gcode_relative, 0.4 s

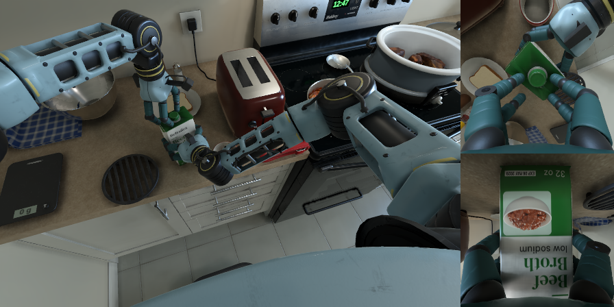R 551 9 94, 85 32 -42, -35 94 0, 80, tips 19 -50 132, 19 47 132, -19 47 132, -19 -50 132. L 560 25 200, 0 0 -100, -89 45 0, 38, tips 18 27 131, 19 -27 131, -19 -27 131, -19 26 131. Camera 121 -21 643, 51 -16 -85, -30 -96 0

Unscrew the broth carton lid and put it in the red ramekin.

T1 G91 G1 X-0.1 Y0.0 Z-1.9 A0.0 B0.0 C0.0 S65.6
T2 G91 G1 X-0.6 Y-0.7 Z0.5 A0.0 B0.0 C0.0 S21.1
T2 M100 (thumb) 0.0 -4.8 0.0
T2 M100 (index) 0.0 4.4 0.0
T2 M100 (middle) 0.0 4.4 0.0
T2 M100 (ring) 0.0 -4.4 0.0
